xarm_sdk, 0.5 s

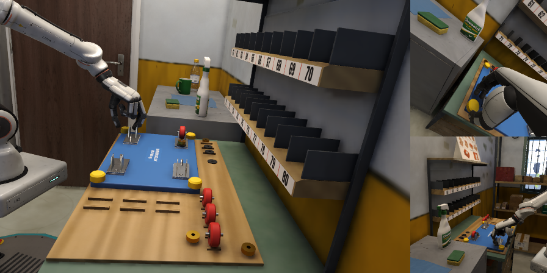R 338 343 65, 2 0 -100, 95 32 2, 46, tips 21 33 177, 33 100 178, 9 100 178, -14 57 93, -31 56 84. Base. Camera 888 -692 423, -20 93 -31, 96 24 12
arm.set_servo_cartesian([337.6, 343.0, 64.6, 178.6, 0.2, 108.4])
arm.set_gripper_position(289)
arm.move_thumb(21.0, 32.6, 176.6)
arm.move_index(33.3, 100.4, 178.4)
arm.move_middle(8.9, 100.2, 178.0)
arm.move_ring(-14.1, 57.5, 92.7)
arm.move_little(-30.6, 55.7, 83.5)
base.move(0.0, 0.0, 0.0)

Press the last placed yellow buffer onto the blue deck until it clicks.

arm.set_servo_cartesian([306.7, 343.8, 74.9, 180.0, 0.3, 88.3])
arm.set_gripper_position(288)
arm.move_thumb(20.8, 32.8, 176.6)
arm.move_index(33.3, 100.2, 178.4)
arm.move_middle(8.9, 99.7, 178.0)
arm.move_ring(-14.3, 57.2, 94.0)
arm.move_little(-29.6, 55.6, 85.1)
base.move(-0.1, -0.1, 0.0)
